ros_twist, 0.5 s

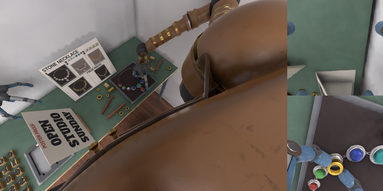R 495 -346 39, 0 1 -100, 36 93 0, 24, tips 0 -22 162, 124 0 173, 0 22 162, -124 0 173. L 737 417 168, 2 -20 -98, 68 72 -13, 190, tips 0 105 179, 105 0 179, 0 -105 179, -105 0 179. Base. Camera 84 -36 810, 31 -25 -92, -61 -79 0

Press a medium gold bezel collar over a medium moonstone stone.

right_twist: {linear: {x: -0.001, y: -0.001, z: -0.019}, angular: {x: 0.00, y: 0.00, z: 0.00}}
right_gripper: {position: 0.021}
right_thumb: {thumb_x: 0.000, thumb_y: -0.001, thumb_z: 0.002}
right_index: {index_x: 0.013, index_y: 0.000, index_z: -0.007}
right_middle: {middle_x: 0.000, middle_y: 0.000, middle_z: 0.000}
right_ring: {ring_x: -0.013, ring_y: 0.000, ring_z: -0.007}
left_twist: {linear: {x: 0.000, y: 0.000, z: 0.000}, angular: {x: 0.00, y: 0.00, z: 0.00}}
left_gripper: {position: 0.190}
left_thumb: {thumb_x: 0.000, thumb_y: 0.000, thumb_z: 0.000}
left_index: {index_x: 0.000, index_y: 0.000, index_z: 0.000}
left_middle: {middle_x: 0.000, middle_y: 0.000, middle_z: 0.000}
left_ring: {ring_x: 0.000, ring_y: 0.000, ring_z: 0.000}
cmd_vel: {linear: {x: 0.000, y: 0.000}, angular: {z: 0.000}}
